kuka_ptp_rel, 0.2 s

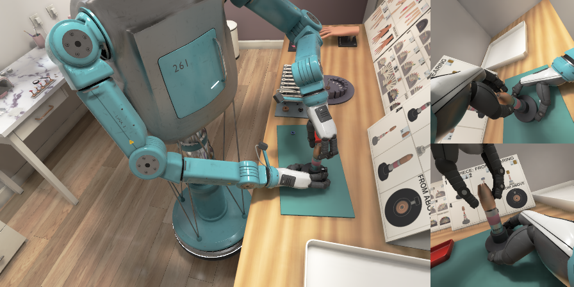R joints 25 4 -60 59 38 1 49, 439 127 21, 1 86 -51, 99 4 10, 67, tips 17 14 125, 22 91 127, 5 101 126. L joints 40 40 -60 113 27 -67 40, 447 130 126, 0 1 -100, -92 40 0, 32, tips 16 -23 124, 24 -70 125, 6 -70 125. Torso joints 402. Base. Camera 663 -383 719, -56 42 -71, 70 70 -14

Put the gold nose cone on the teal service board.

R: PTP_REL {A1 0.31, A2 -0.03, A3 -0.60, A4 -0.64, A5 0.28, A6 0.56, A7 0.28}
R: GRIP(52.5)
L: PTP_REL {A1 8.43, A2 3.65, A3 -7.40, A4 -5.98, A5 21.57, A6 12.01, A7 -27.12}
L: GRIP(31.7)
SET_torso({t1 1.5})
